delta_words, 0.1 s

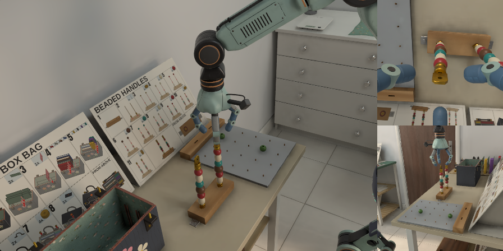R 17 583 809, 0 100 0, -87 0 -49, 60, tips 0 -39 140, 32 19 139, -33 19 140. Base. Camera 1610, -6 56 83, 99 10 0

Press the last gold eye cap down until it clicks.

R right 17 up 34 near 12 tipaway 0 close 1t500501499i500500500m500500500
